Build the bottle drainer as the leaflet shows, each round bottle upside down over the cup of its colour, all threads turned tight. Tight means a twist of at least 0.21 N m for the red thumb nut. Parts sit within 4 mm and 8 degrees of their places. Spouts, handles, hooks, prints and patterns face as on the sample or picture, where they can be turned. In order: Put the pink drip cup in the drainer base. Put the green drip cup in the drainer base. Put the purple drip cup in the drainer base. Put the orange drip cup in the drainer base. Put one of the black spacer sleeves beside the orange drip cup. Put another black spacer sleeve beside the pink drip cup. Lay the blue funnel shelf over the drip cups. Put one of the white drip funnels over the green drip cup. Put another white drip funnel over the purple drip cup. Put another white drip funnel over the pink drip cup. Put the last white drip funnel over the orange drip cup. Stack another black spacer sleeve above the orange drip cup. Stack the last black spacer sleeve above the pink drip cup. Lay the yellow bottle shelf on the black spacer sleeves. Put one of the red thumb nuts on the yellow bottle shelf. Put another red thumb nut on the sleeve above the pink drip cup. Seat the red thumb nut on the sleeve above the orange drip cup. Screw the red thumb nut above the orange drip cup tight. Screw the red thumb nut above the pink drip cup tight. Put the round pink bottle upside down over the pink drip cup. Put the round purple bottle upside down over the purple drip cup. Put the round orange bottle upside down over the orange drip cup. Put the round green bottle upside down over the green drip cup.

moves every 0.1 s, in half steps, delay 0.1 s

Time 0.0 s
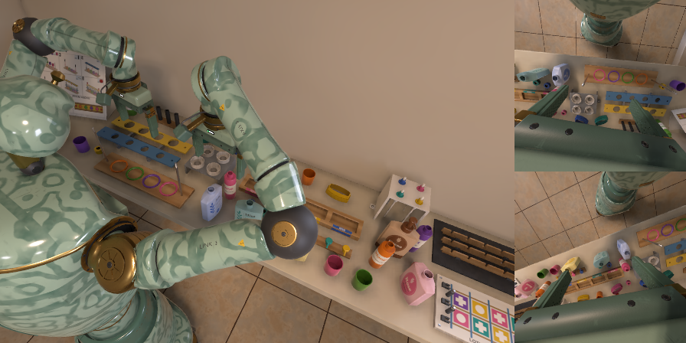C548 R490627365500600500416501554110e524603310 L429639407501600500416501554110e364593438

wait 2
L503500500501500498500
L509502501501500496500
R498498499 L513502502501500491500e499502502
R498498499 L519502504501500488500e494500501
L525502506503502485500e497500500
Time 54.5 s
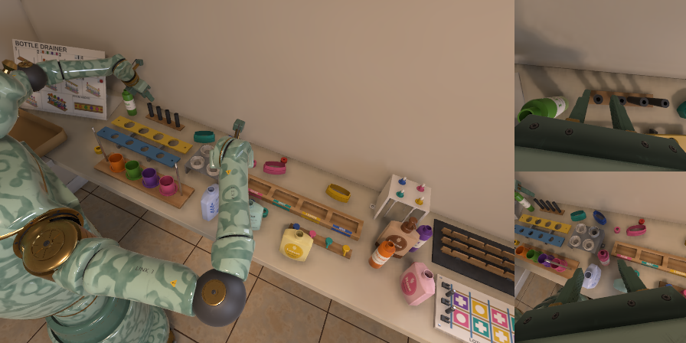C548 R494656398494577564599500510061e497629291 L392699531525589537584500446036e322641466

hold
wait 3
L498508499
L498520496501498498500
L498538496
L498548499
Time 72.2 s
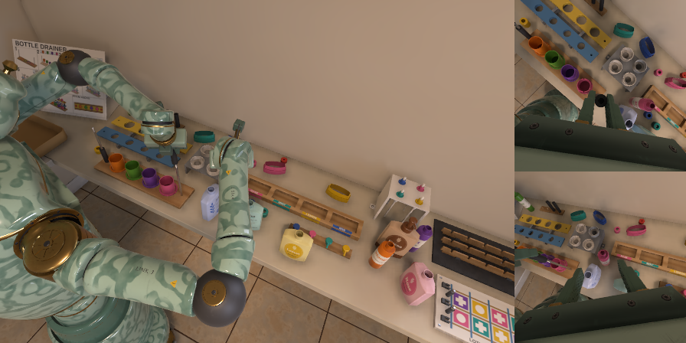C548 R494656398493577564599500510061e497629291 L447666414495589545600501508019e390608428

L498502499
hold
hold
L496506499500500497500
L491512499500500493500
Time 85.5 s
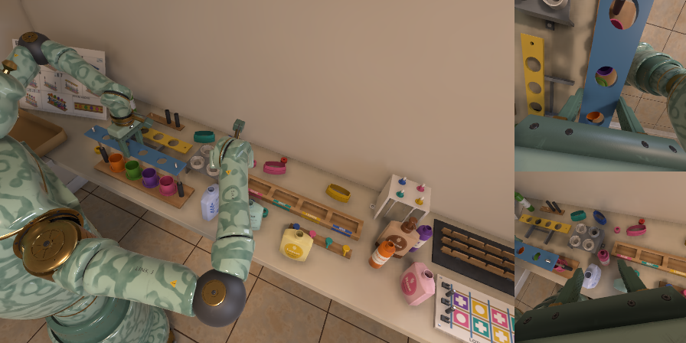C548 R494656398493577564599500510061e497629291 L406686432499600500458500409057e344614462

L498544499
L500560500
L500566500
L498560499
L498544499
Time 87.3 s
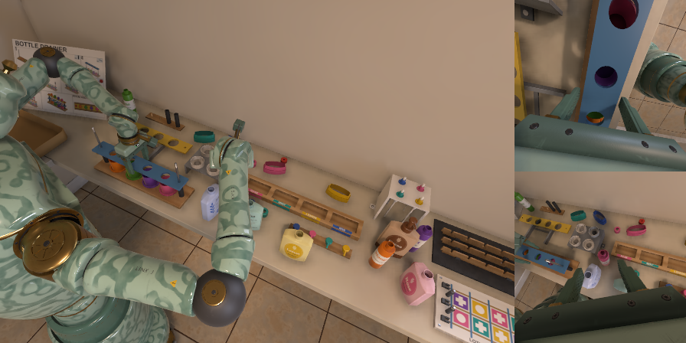C548 R494656398493577564599500510061e497629291 L406706432500600500458500409070e347625463

R478534548496496499500 L488442524
R467548570491492499500 L476426544
R462558588490490497500 L460428570
R459564596490490497500 L449434592
R456568599488490496500 L444438603
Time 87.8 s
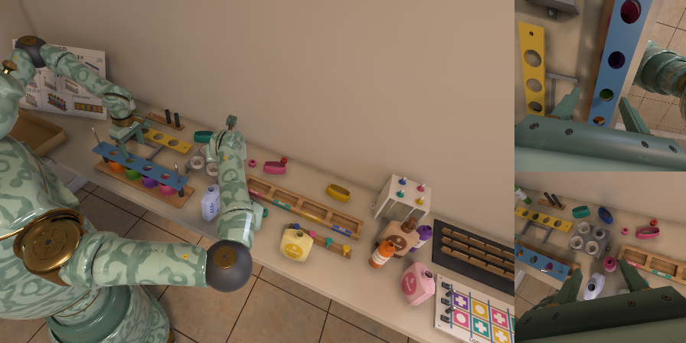C548 R487667413491580559599499516067e500630309 L401690441500600500458500409070e336617464

R458566600488490496500 L443438604
R459566599490490497500 L443438601
R459566599491488496500 L443438601
R459568599491488496500 L443438604
R459566596490490497500 L444440603
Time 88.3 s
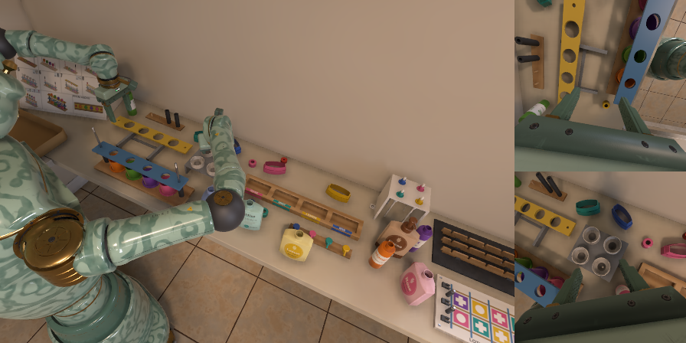C548 R475686440487587548596499527067e494635342 L386673468500600499457500410070e314611461

R461560590490492497500 L447444595
R468552580492492497500 L454450582
R477538557495494497500 L467462560e500482493
R486522534 L478476538e502484494
R497508515 L490488517
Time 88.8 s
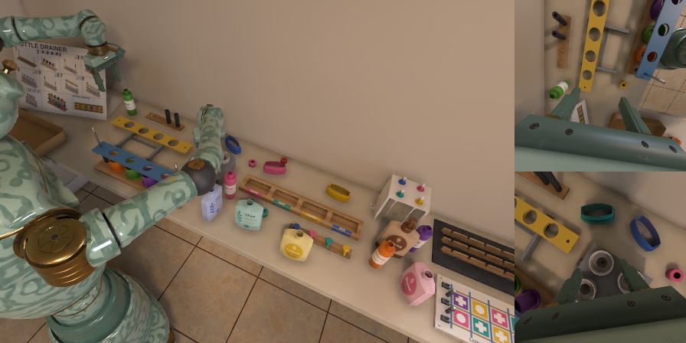C548 R465701462485591538594501535067e474643369 L374660491501600499457499410070e309608458

R500502503500500500500
hold
hold
hold
hold
hold
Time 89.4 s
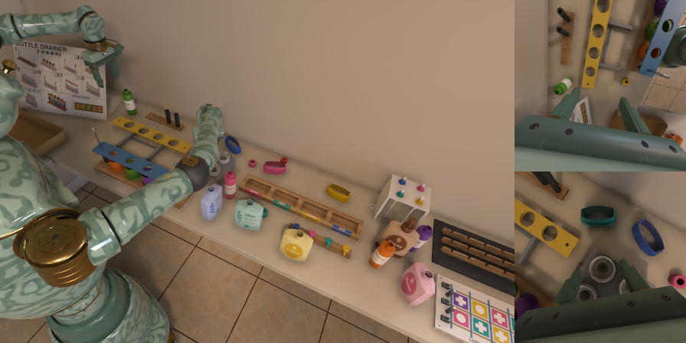C548 R465702464485591538594501535067e471643371 L372658493500600499457500410070e309606458

R500506500
R498516499
R498530499
R500540500501500498500
R500534500
R501522498
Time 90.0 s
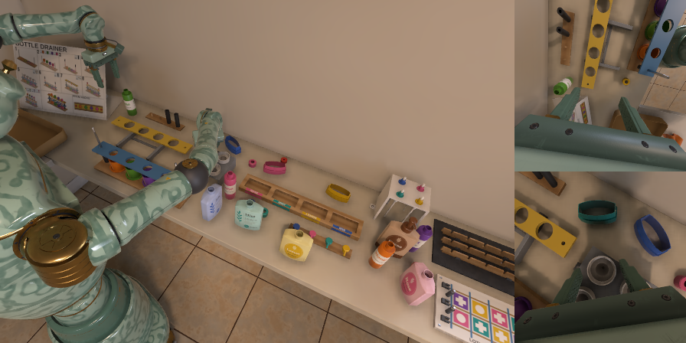C548 R464709464485591538594500535067e470647372 L372658493500600500457500410070e309606458

hold
R498502499
R498498499500500500478
hold
hold
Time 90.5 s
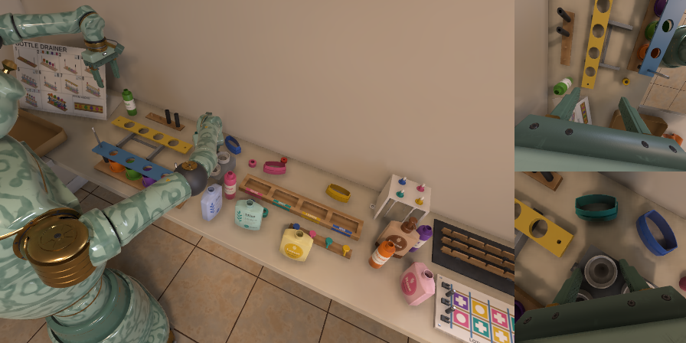C548 R464712464486591538594500535056e470649372 L372658493500600500457500410070e309606458

hold
hold
R500500500500500500492
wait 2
R498484499
R498464499
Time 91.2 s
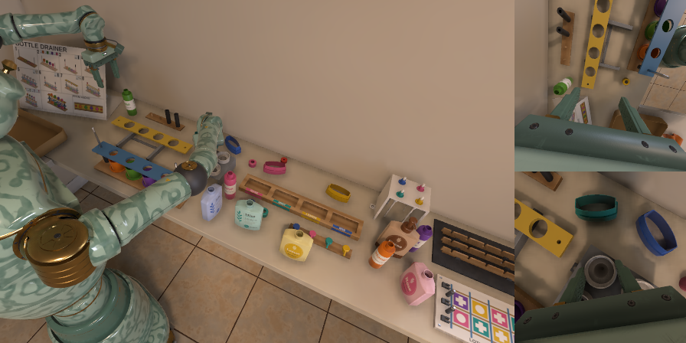C548 R465712465486591539594500535052e470649372 L372658493500600500457500410070e309606458

R497436498
R492414494 L498498499
R469418485
R440434477
R411456466
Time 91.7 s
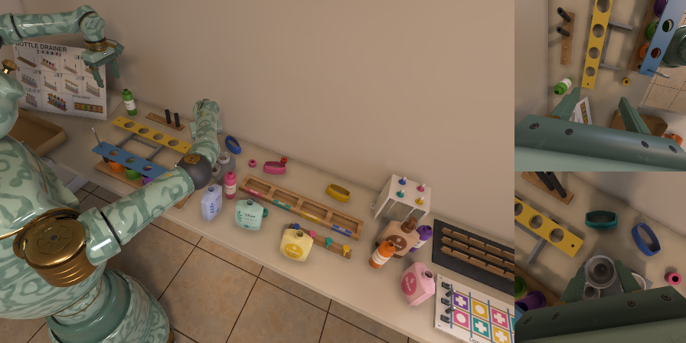C548 R462695463486591539594499535052e474639369 L372658493500600499457500410070e309606458

R390468458
R380474454
R379476453
R379476453
R380476454
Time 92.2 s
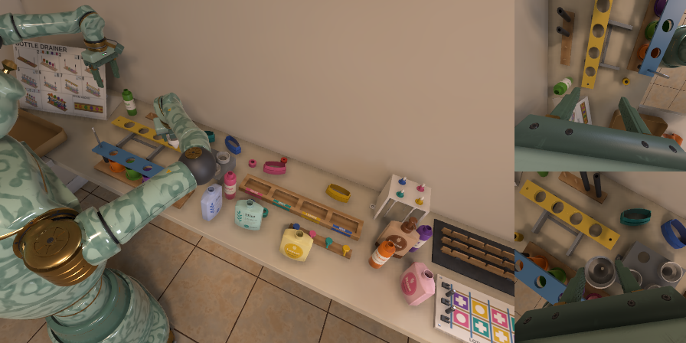C548 R433686452487591539594499535052e476630367 L372658493500600499457500410070e309606458

R378478455
R382482455
R399502463
R423524470e468500524
R454534482
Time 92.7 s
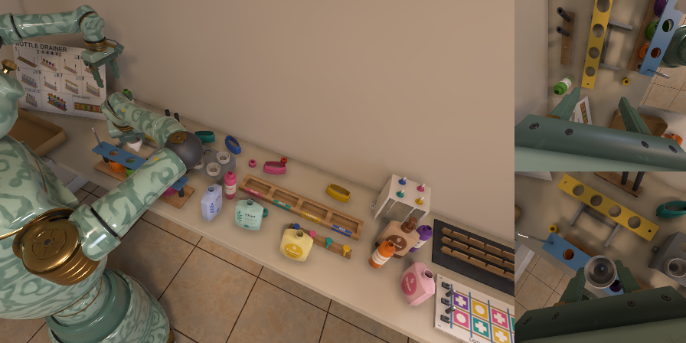C548 R403682439487591539594499535052e467624374 L372658493500600500457500410070e310606458

R483530493
R497518498
hold
hold
hold
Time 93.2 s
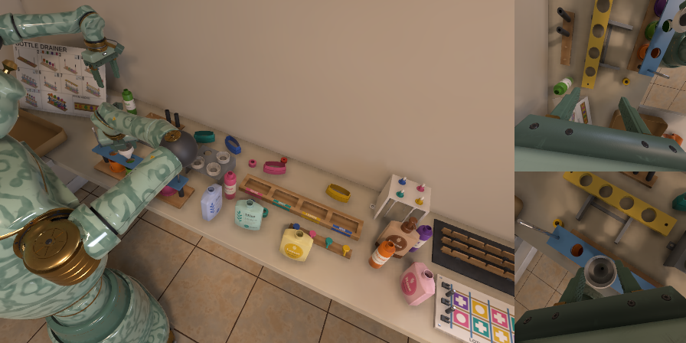C548 R397688437486591538594499535052e464626376 L372658493500600500457500410070e309606458

R501500498
hold
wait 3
R500508500
R500518500
R500530500
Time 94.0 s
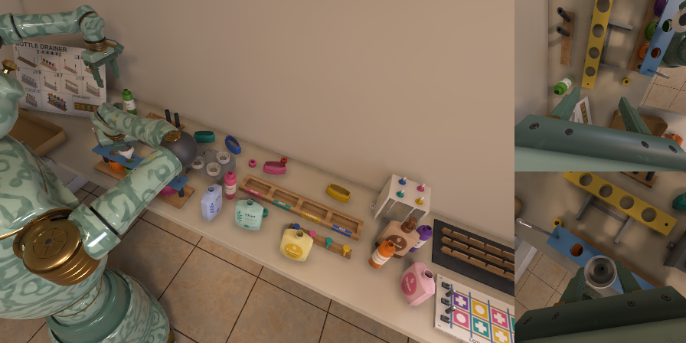C548 R397689437486591538594499535052e464627376 L372658493500600500457500410070e309606458

R500536500
R498532499
R498522499
R500516497
R500512497
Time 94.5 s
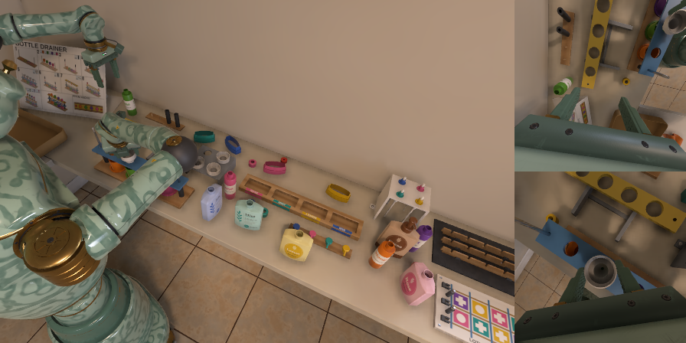C548 R397697437486591538594499535052e464632377 L372658493500600500457500410070e309607458

hold
R500500500
hold
hold
R500504500
R500510500
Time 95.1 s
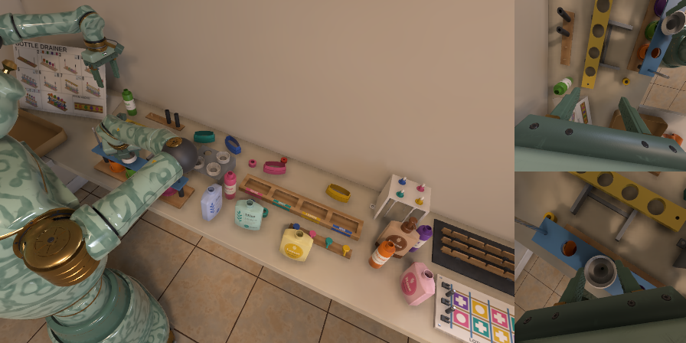C548 R397699437486591538594499535052e464633377 L372658493500600500457500410070e309607458

R498512499
R500512497
hold
hold
hold
R500502500500500500511
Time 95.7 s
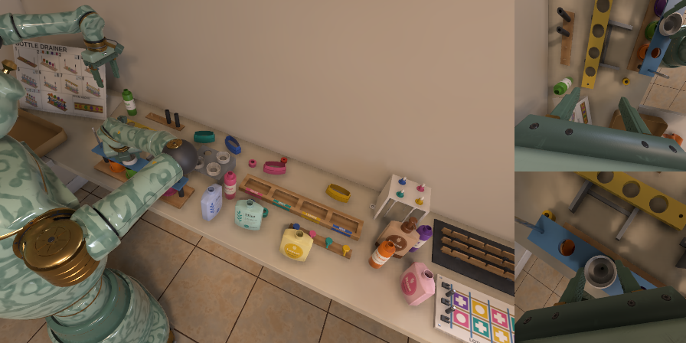C548 R397701437486591539594499535052e464635377 L372658493500600500457500410070e309606458

hold
hold
hold
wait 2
R501486498
R503470500
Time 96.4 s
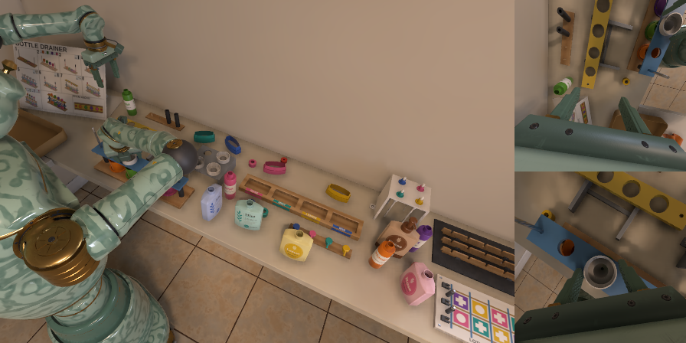C548 R397702437486591539594499535063e464635377 L372658493500600500457500410070e309607458

R511448498497500500500
R526436499496500499504
R554448499492500497500
R580470501488500496500
R600498500485500494500
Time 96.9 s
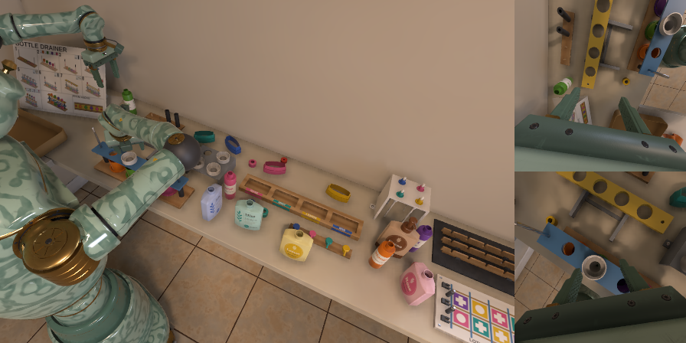C548 R403690437487593536594499535067e467627374 L372658493500600500457500410070e309606458

R613518500483500493500
R618526500482500494500
R618528500482500494500
R618528500483500493500
R618528500483500493500
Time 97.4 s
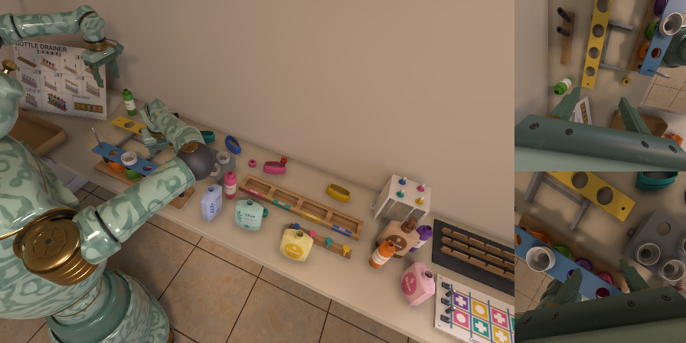C548 R433693438492598520594500535067e476627366 L372658493500600500457500410070e309607458

R616528499483500493500
R616526499483500493500
R606524499486500492500
R589520499487500494500
R562514500491500496500
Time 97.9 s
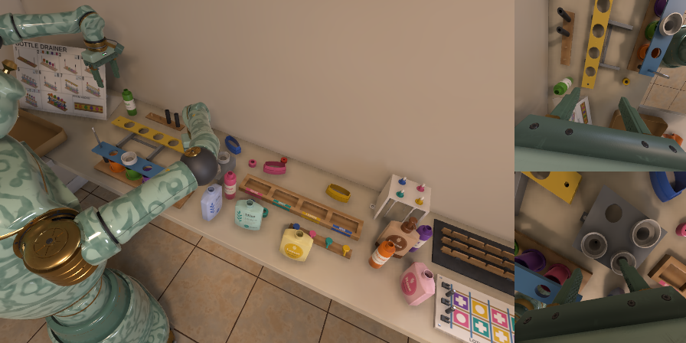C548 R465701439497600505594501535067e477630366 L372658493500600500457500410070e309607458

R537508499493500495500
R517502500
hold
hold
hold
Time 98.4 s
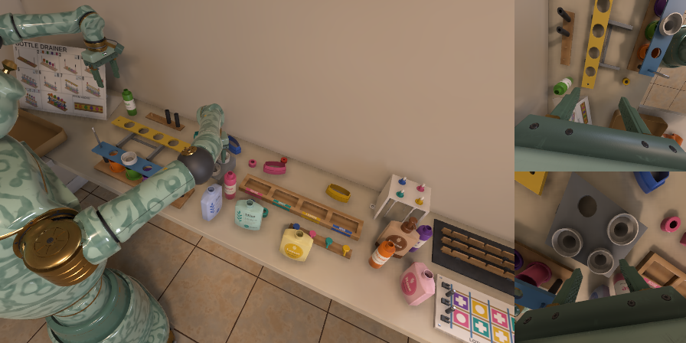C548 R474703439500600500594500535067e475632368 L372658493500600500457500410070e309606458

hold
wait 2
R501508498
R501518498
R500530500
R498538499
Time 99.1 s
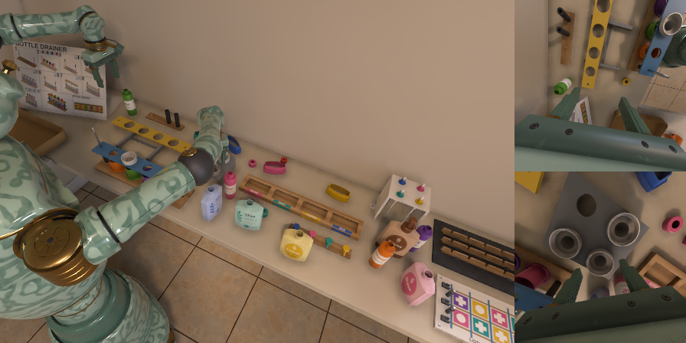C548 R474706439500600500594500535067e475633368 L372658493500600500457500410070e309607458

R498534499
R500522500
R498510499
hold
hold
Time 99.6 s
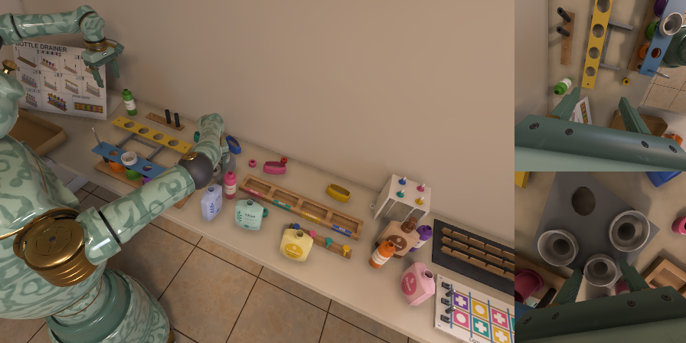C548 R474712439500600500594500535067e474638369 L372658493500600500457500410070e309607458

R501498498502500501477
hold
hold
hold
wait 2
R500484500
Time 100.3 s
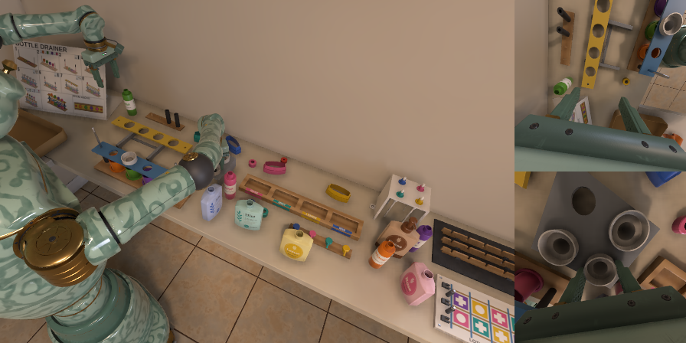C548 R474712439499600500594500535052e475638369 L372658493500600500457500410070e309607458

R498464499
R497434498
R490414497
R463416493
R435432488
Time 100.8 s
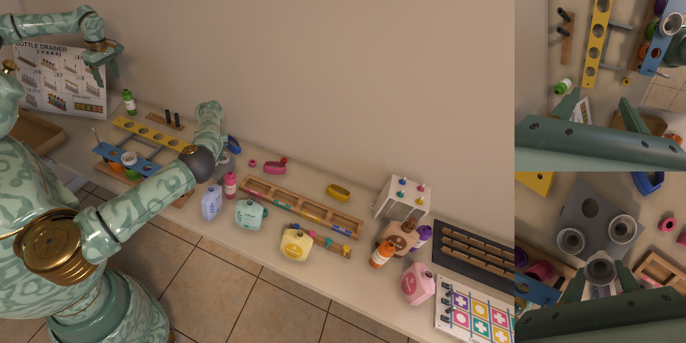C548 R472697439500600501594500535052e476630367 L372658493500600500457500410070e309606458

R405452482
R383464478
R376470478
R371470477
R370472479
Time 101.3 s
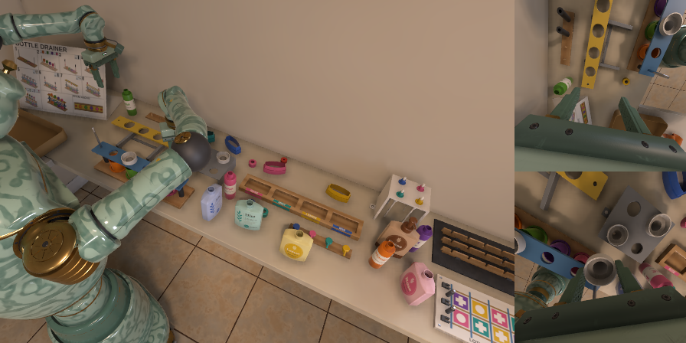C548 R444686433500600500594499535052e474619367 L372658493500600499457500410070e309607458

R376478481
R395498482
R416520484
R450532491
R481532496
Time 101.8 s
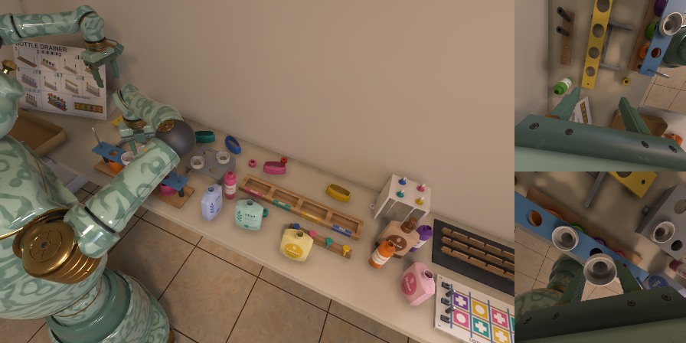C548 R416685428500600500594500535052e464616374 L372658493500600500457500410070e309606458

R497520498
hold
hold
hold
hold
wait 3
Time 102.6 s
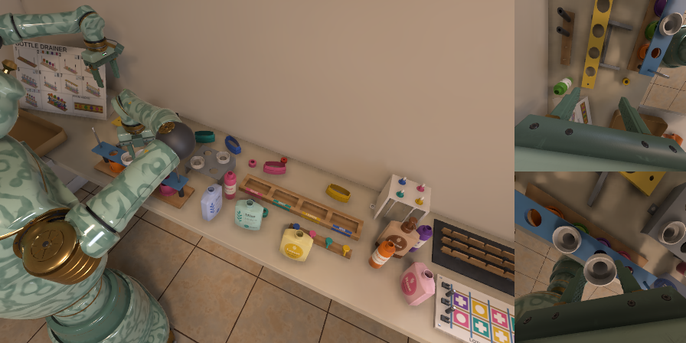C548 R415689428500600500594500535052e464619375 L372658493500600500457500410070e309607458

hold
R498514499
R498530499
R501538498
R501538498
R498528499501500498500
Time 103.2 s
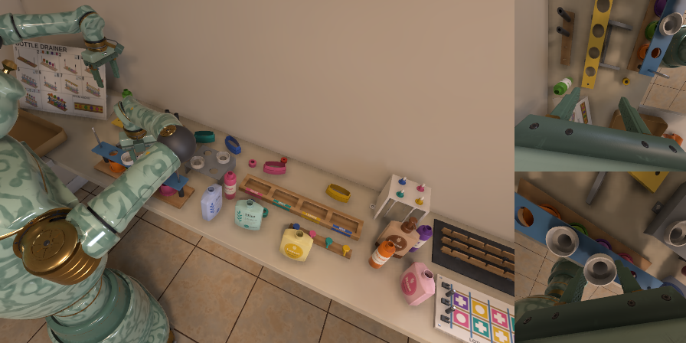C548 R416696428500600500594500535052e464622376 L372658493500600500457500410070e309607458

R498518499
R500510497
hold
hold
R500498500
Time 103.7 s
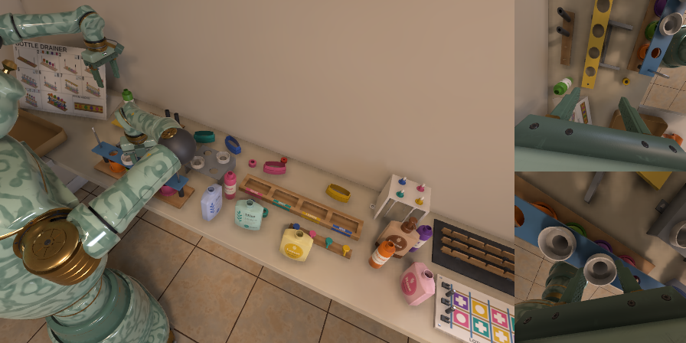C548 R415699427501600500594499535052e463625376 L372658493500600500457500410070e309606458

hold
R498504499
R498510499
R500512500
R500512500
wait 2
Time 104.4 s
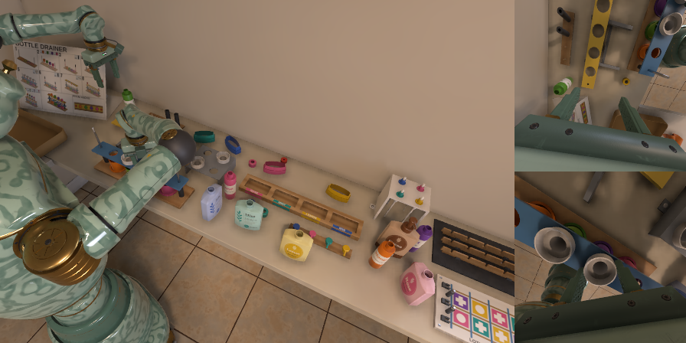C548 R415702428501600500594499535052e463627377 L372658493500600500457500410070e309607458

hold
R501500498500500500510
hold
hold
hold
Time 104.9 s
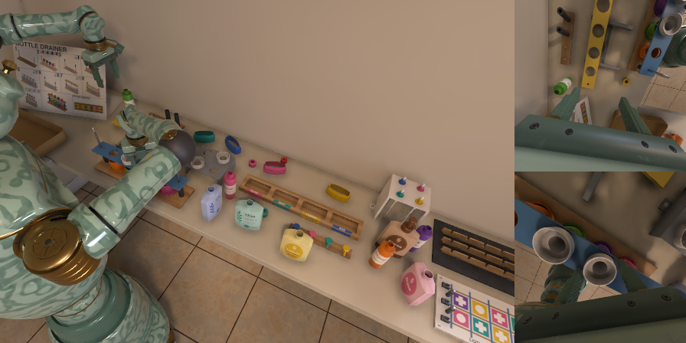C548 R415702427501600500594499535062e463627377 L372658493500600500457500410070e309607458

R498498499
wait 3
R500486500
R503470500
R510446503501506498500
R521432508502514497505
R540444516505526496500
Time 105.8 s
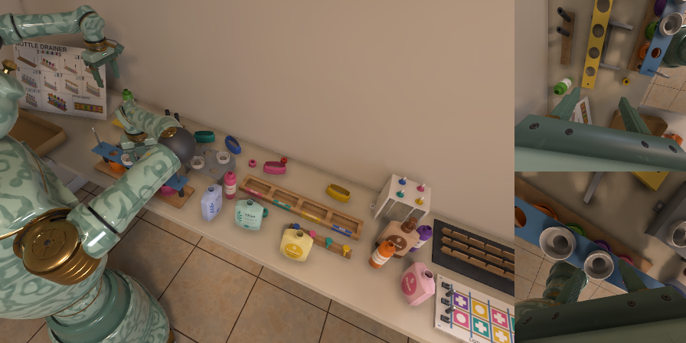C548 R416696428501600501594499534062e464623376 L372658493500600500457500410070e309607458

R559468525507536493500
R575496529510546490500
R584514533513550489500
R588522535513552489500
R587522533513552489500
